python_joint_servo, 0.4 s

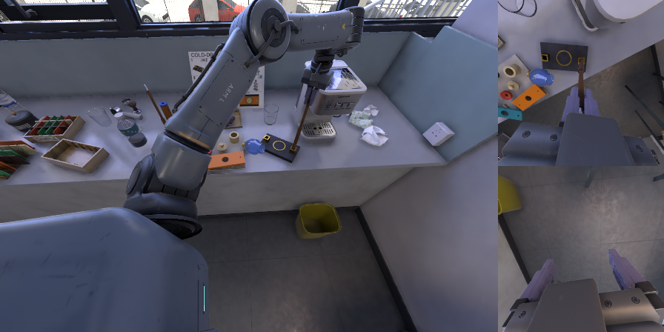R joints 17 0 3 83 -5 -100 3, 530 -256 947, 0 0 -100, 0 -100 0, 94. L joints -47 141 5 52 -67 57 134, 514 633 1311, 0 0 -100, 70 -72 0, 11. Torso joints 594. Base. Head 81 55. Camera 172 71 1716, 9 57 -82, 99 -16 0
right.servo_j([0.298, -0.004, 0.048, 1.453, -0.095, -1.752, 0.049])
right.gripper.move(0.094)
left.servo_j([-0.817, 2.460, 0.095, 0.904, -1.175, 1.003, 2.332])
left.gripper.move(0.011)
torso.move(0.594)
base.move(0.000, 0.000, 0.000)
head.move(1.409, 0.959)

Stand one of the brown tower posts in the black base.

right.servo_j([0.298, -0.003, 0.048, 1.454, -0.095, -1.752, 0.049])
left.servo_j([-0.802, 2.413, 0.148, 0.968, -1.161, 0.908, 2.370])
left.gripper.move(0.001)
head.move(1.407, 0.959)
